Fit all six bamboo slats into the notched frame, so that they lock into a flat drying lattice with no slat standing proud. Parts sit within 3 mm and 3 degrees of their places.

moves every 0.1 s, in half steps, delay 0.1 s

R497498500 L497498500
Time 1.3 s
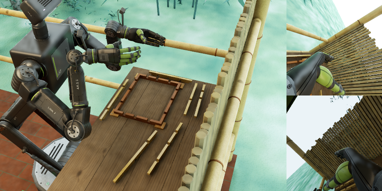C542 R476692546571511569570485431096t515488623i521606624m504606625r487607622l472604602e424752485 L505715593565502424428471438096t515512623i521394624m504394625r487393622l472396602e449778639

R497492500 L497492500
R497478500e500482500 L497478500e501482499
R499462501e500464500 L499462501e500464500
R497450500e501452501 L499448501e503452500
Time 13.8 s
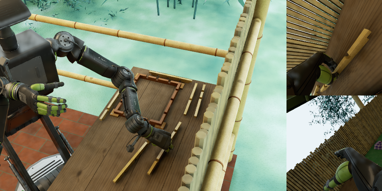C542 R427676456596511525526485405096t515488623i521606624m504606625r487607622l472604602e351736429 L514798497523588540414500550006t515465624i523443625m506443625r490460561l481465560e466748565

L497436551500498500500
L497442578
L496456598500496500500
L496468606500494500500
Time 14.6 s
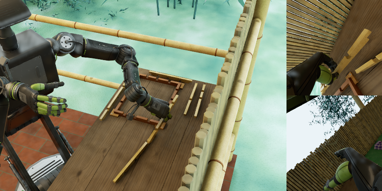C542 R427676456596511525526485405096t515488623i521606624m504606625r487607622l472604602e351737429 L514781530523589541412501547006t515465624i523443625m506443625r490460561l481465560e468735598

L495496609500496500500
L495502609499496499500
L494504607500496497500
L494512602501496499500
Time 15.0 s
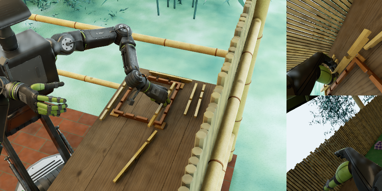C542 R427676456596511525526485405096t515488623i521606624m504606625r487607622l472604602e350737429 L513780554522589541410502544006t515465624i523443625m506443625r490460561l481465560e463717617

L496518592500496500500
L496524573500496500500
L497526554
L498524531500498500500
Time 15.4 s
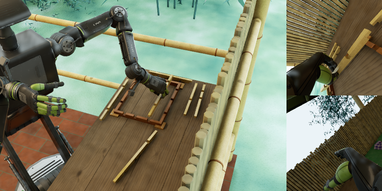C542 R427676456596511525526485405096t515488623i521606624m504606625r487607622l472604602e350737429 L512785573521589541409502541006t515465624i523443625m506443625r490460561l481465560e459699624

L498518515
L497510503
hold
L497496500
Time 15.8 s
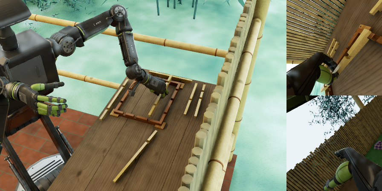C542 R427676456596511525526485405096t515488623i521606624m504606625r487607622l472604602e350737429 L512790578520589541409502541006t515465624i523443625m506443625r490460561l481465560e459698624

hold
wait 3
L492506500
L484514501500498497500
L487518501
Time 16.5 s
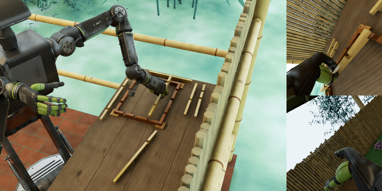C542 R427676456596511525526485405096t515488623i521606624m504606625r487607622l472604602e350737429 L511791578520589542409502540006t515465624i523443625m506443625r490460561l481465560e460699624

L494516500
L499512501
L497506500
hold
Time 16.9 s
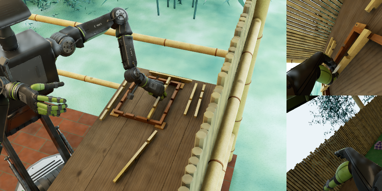C542 R427676456596511525526485405096t515488623i521606624m504606625r487607622l472604602e350737429 L511794578521588542408503540006t515465624i523443625m506443625r490460561l481465560e460702624

L497498500
hold
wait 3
L499500501
L499502501
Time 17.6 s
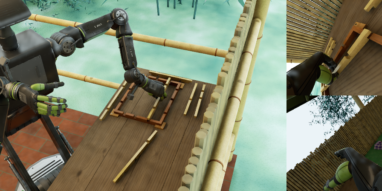C542 R427676456596511525526485405096t515488623i521606624m504606625r487607622l472604602e350737429 L511795578521588542408503540006t515465624i523443625m506443625r490460561l481465560e460703623

L497506500
L497506500
L497508500
L497508500
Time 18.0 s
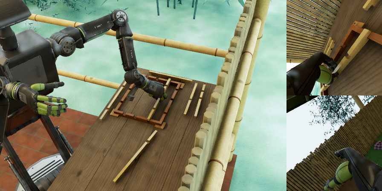C542 R427676456596511525526485405096t515488623i521606624m504606625r487607622l472604602e350737429 L511796578521588542408503540006t515465624i523443625m506443625r490460561l481465560e460704623

L497508500
L497506500
L497506500
hold
